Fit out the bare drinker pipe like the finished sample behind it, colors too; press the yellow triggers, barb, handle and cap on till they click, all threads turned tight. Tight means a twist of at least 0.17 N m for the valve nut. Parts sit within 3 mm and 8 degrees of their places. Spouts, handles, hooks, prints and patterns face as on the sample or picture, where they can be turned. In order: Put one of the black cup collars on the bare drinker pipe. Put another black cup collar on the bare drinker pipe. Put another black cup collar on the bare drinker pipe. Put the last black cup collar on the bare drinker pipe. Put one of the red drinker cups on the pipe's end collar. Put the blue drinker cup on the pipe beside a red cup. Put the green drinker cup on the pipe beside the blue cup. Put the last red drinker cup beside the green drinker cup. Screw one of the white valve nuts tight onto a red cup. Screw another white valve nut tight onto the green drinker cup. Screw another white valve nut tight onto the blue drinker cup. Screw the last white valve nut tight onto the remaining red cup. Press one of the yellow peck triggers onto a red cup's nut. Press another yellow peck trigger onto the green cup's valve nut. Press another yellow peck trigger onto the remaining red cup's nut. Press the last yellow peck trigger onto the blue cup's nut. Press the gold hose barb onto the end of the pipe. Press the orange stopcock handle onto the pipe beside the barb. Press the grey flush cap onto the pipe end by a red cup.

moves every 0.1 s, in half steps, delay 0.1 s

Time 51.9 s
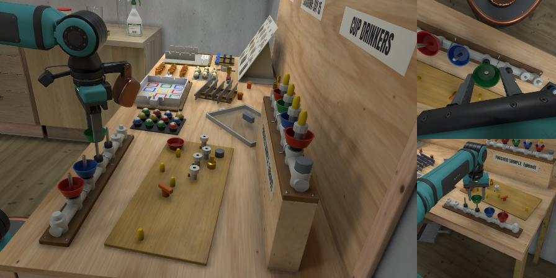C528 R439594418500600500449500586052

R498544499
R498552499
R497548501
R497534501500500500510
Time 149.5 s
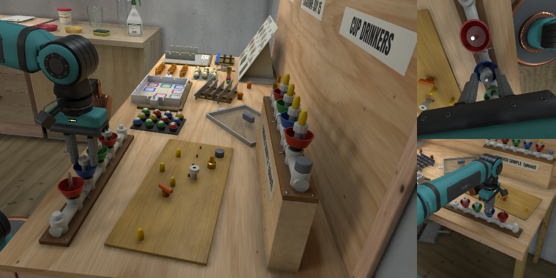C528 R437602401500600500400500502034

R498498500500370500500
R498498499500370500500
R498498499500380500500
R497498500500398500500
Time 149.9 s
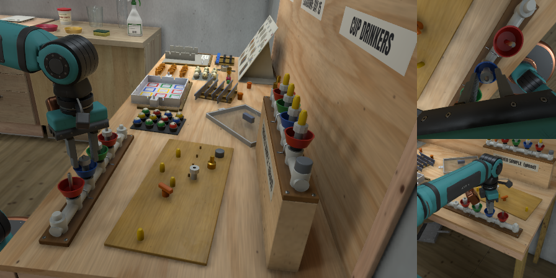C528 R437602401500600500431500427034

R498498501500428500500
R498498501500462500500
hold
hold
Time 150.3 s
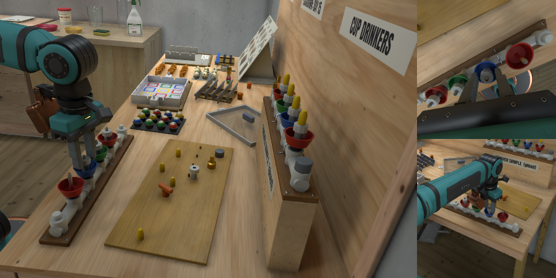C528 R437602401500600500467500406034

R498498501500500500485
hold
hold
R498498501
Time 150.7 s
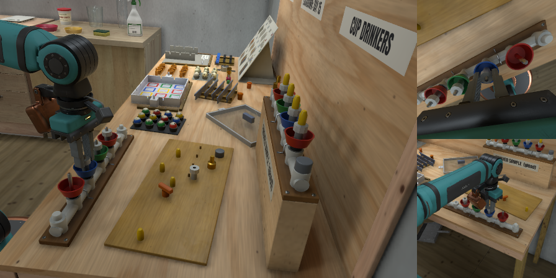C528 R437602401500600500467500406023

R498498501500516500500
R498498501500542500500
R498498501500576500500
R498498501500604500500
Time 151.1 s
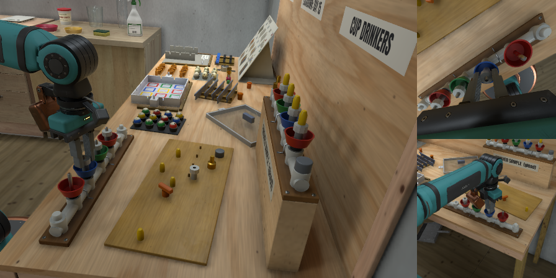C528 R437602401500600500452500412023

R498498501500620500500
R499498501500628500500
R499498502500630500500
R499498502500630500500
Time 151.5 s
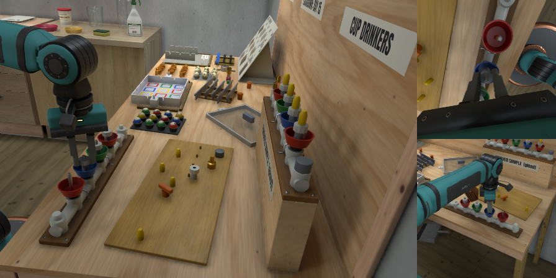C528 R437602401500600500405500469023

R500498502500630500500
R500498502500630500500
R500498502500630500500
R501498502500630500500
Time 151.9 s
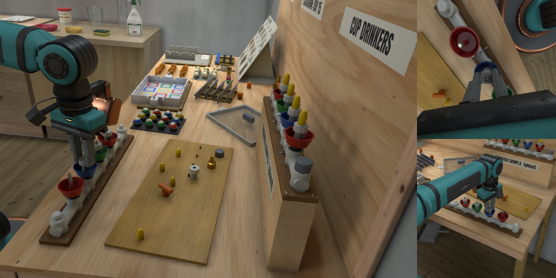C528 R437602401500600500413500550023

R501498502500630500500
R500498500500630500500
R500496500500630500500
R500496500499630497500
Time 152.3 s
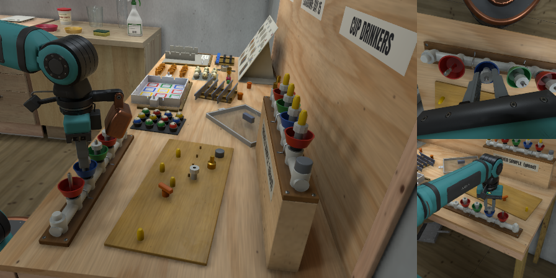C528 R437602401500600500479500598023

R500496500498630498500
R500496500500630498500
R500496500499630498500
R500496500497630499500
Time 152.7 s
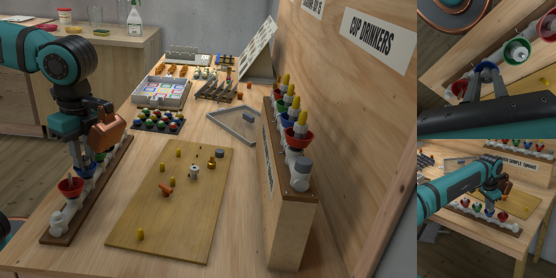C528 R437602401500600501558500582023

R500496500499630498500
R500496500498630499500
R500496500498630499500
R500496500498630500500
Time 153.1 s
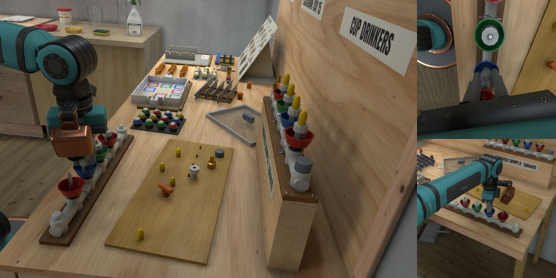C528 R437602401500600500599500512023

R500496500500630500500
R500496500500630500500
R500496500500630500500
R500496500500632500500
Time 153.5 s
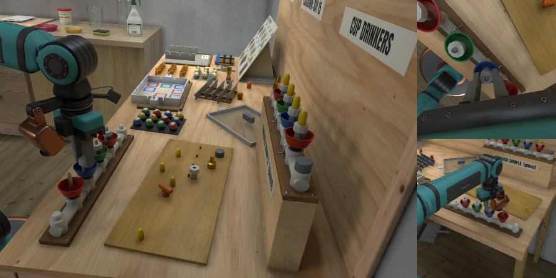C528 R437602401500600500576500435023

R500496500500622500500
R498496499500602500500
R498496499500570500500
R498496500500538500500
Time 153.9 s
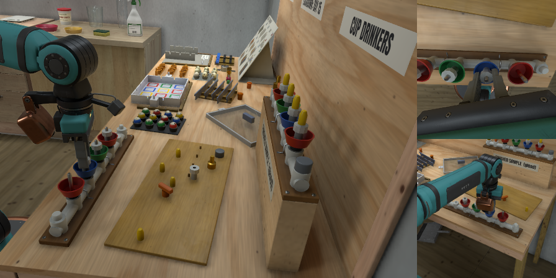C528 R437602401500600499513499401023

hold
hold
hold
R498496500502500500512
hold
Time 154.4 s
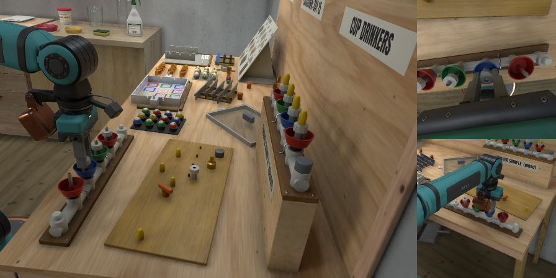C528 R437602401500600499502499400023

hold
hold
R498498500500496500500
R498498500500486500500
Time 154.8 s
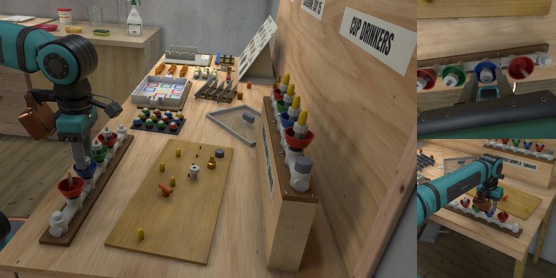C528 R437602401500600500502500400035

R498498500500468500500
R498498502500432500500
R498498502500398500500
R498498500498376500500
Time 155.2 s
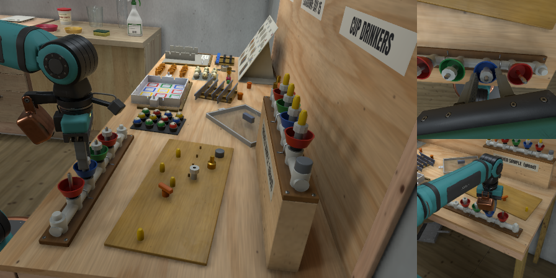C528 R437602401500600500530500405035

R498498499498370499500
R498498499500370500500
R499498501500370500500
R498498501500370500500
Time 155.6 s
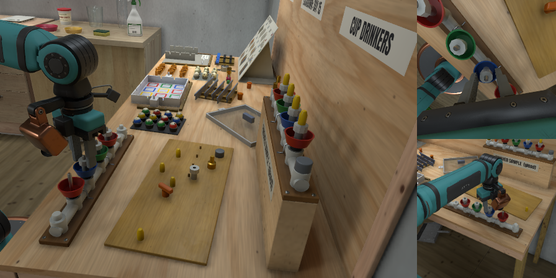C528 R438602401500600500590500457035

R498498501500370500500
R498498500500370500500
R498498500500370498500
R498498501501370498500
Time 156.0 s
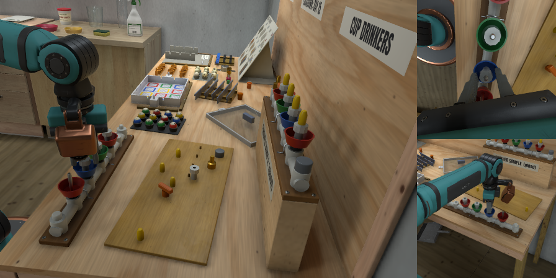C528 R438602401500600500592500538035

R497498501501370498500
R500498500500370500500
R499498498500370500500
R497498499500370500500
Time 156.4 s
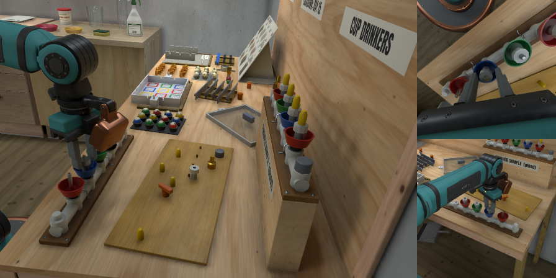C528 R438602401500600500533500594035

R496498501500376500500
R498498500500402500500
R498498500500436500500
R498498499500468500500
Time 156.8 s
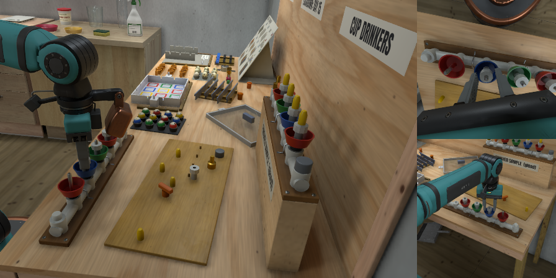C528 R438602401500600500463500593035

hold
hold
R499498502501500498482
hold
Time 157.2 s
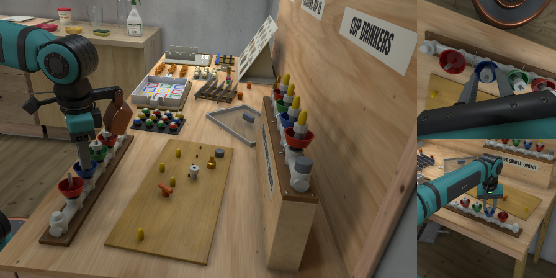C528 R438602401500600500455500589035

hold
R498498499
R498498499500508500500
R498498499500542500500
R498498499500582500504
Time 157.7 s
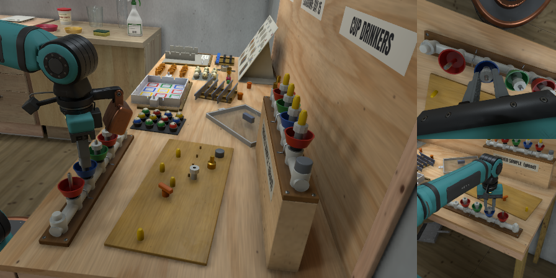C528 R438602401500600500456500590024

R498498499500610500500
R498498500500618500500
R498498500500618500500
R498498500500618500500
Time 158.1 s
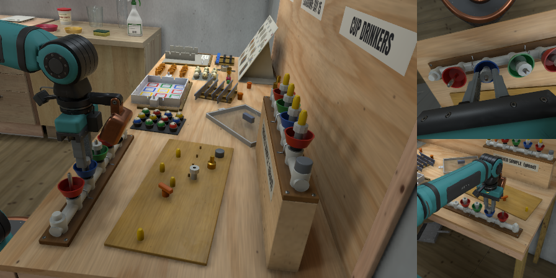C528 R438602401500600500514500599024

R498498501500618500500
R498498501500618500500
R498498501500618500500
R499498502500618500500
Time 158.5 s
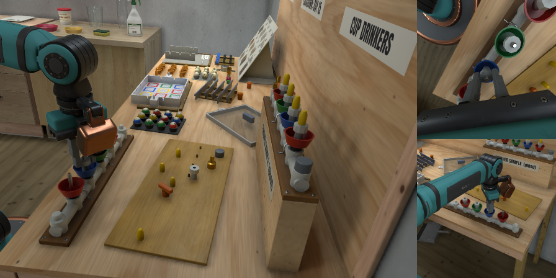C528 R438602401500600500578500562024

R499498502500612500500
R499498502500606500500
R500498502500596500500
R500498502500592500500
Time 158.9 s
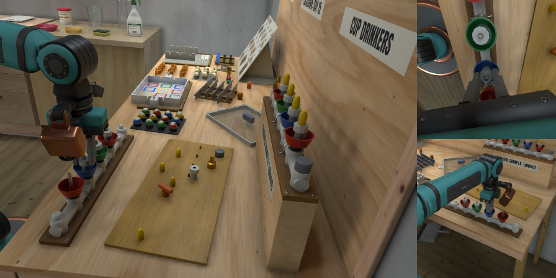C528 R437602401500600500600500495024

R500498502500588500500
R501498502500588500500
R500498500500590500500
R500498500500590500500
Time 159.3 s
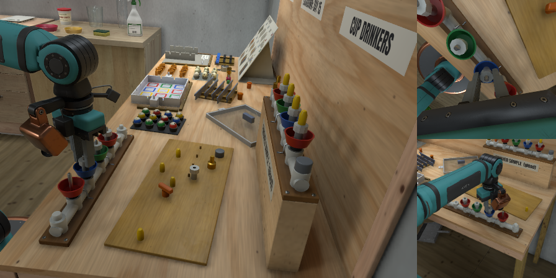C528 R437602401500600500582500443025

R500498500500588500500
R500498500498586499500
R498498499500590500504
R498498499500586500500
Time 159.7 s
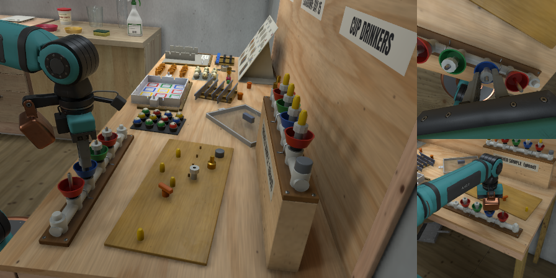C528 R438602401500600500542500409024

R498498499500560500500
R498498500
hold
R496498500500506500504
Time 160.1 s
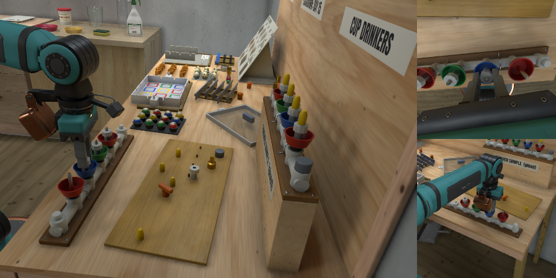C528 R438602401499600500505500400024

hold
hold
hold
hold
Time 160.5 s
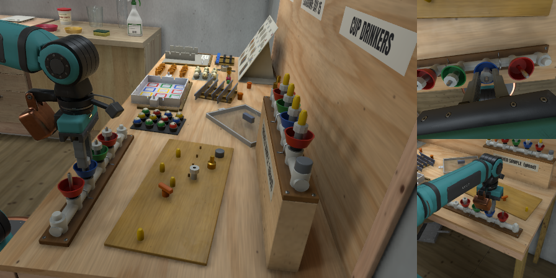C528 R438602401500600500503500400024

R496498500500502500511
hold
hold
hold
R502490500
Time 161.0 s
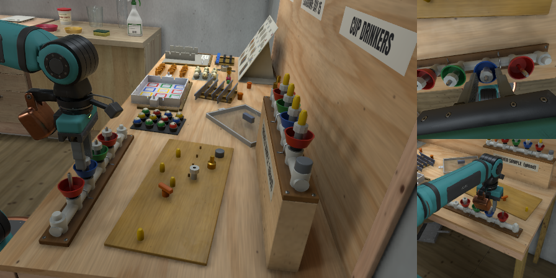C528 R437602401499600500502500400035

R506476500
R528470503500488500500
R562472505500470500500
R590484511500444500500
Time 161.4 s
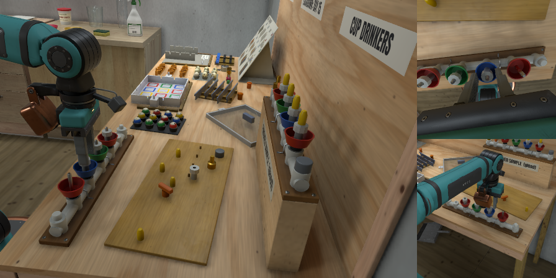C528 R440598401499600500506500400035

R597496517500416500500
R590504521500394498503
R579510521501386498500
R573512521501384498500
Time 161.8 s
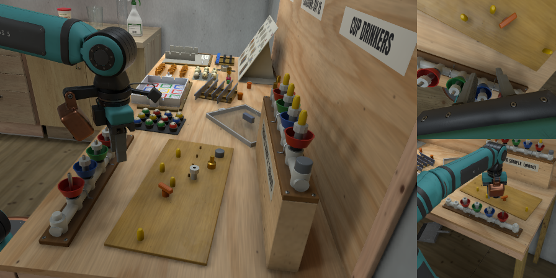C528 R458598404499600500557500418038

R572514524500384500500
R571516524500384500500
R570516524502384499500
R569518524501384497500
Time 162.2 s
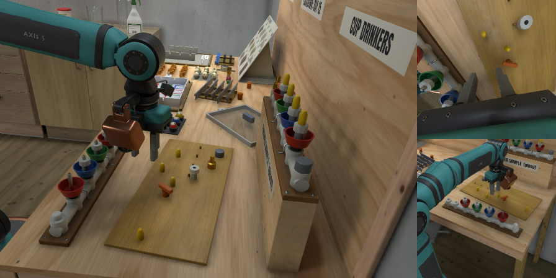C528 R472601408499600499598501478038

R568518526502384498500
R568520526500384498500
R570520526500384500500
R569518523501386498500
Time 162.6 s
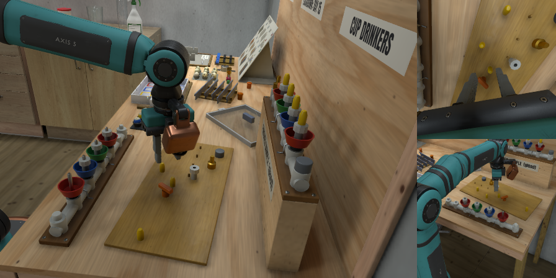C528 R485604413500600500586500551038

R566516521501390498500
R556510518501406499500
R543506514500428500500
R527502510500454500500
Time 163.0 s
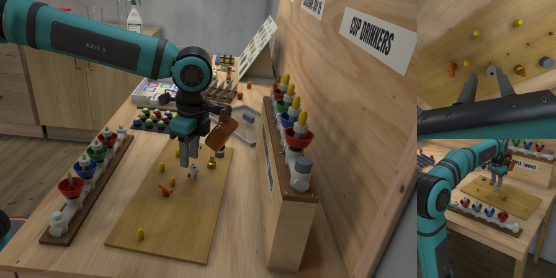C528 R497608417500600500537500593038

R512500504501476497500
hold
hold
R498498498500502500500
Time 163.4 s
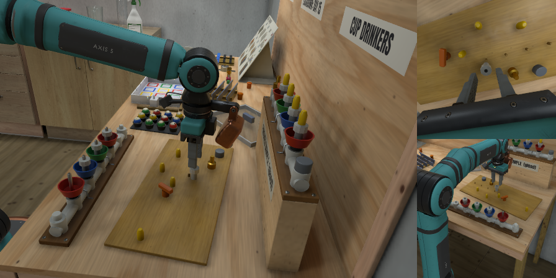C528 R499608418500600500522500598038

hold
hold
R498514500
R498530500
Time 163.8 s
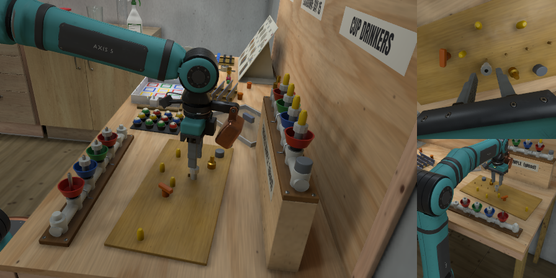C528 R499608418500600500523500597038

R498540500
R498534499
R496520499
hold
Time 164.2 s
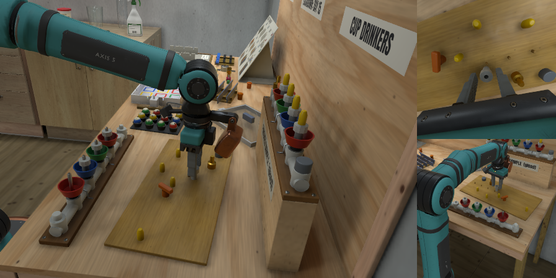C528 R499615418500600500523500597038

R498500500
R498498500500500500481
hold
hold
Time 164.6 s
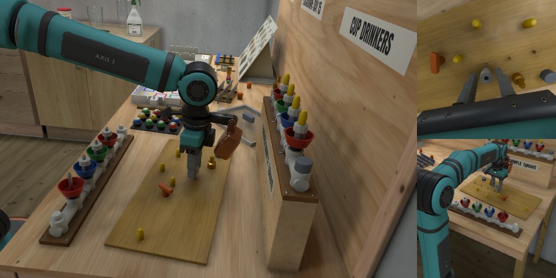C528 R499616418500600500523500597027

hold
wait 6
R498482499
R495462497500498500500
R476438487500488500500
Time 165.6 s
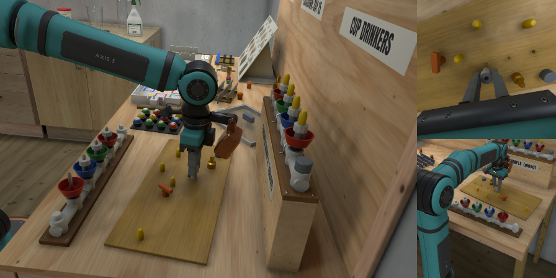C528 R499614417500600500523500597024

R455424475500472500500
R429424464500444500500
R414434457500418500500
R411450453500398500500
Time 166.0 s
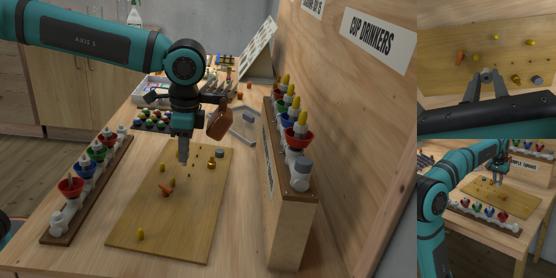C528 R490601413500600500499500600024

R414458452500388500500
R417466453500384500500
R417470455499382502500
R418472456499384502500
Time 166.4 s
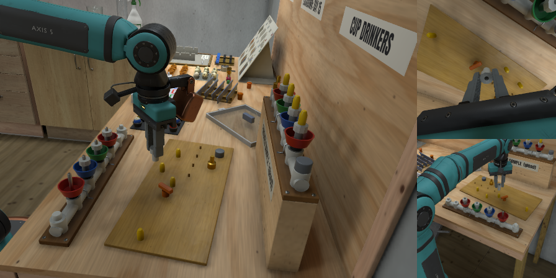C528 R475594404501600501434500575024

R416476458499386501500
R418478457500388500500
R417480456500388500500
R417482456500386500500
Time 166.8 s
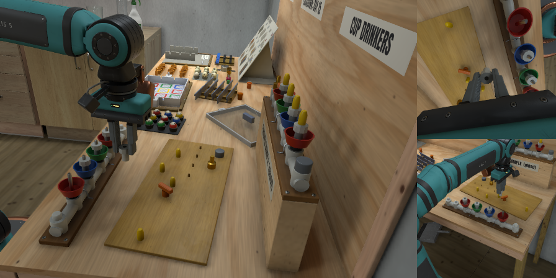C528 R460590396500600501401500512024

R417486456498386500500
R418490457498388502500
R420492457497392501500
R431494463499408502500
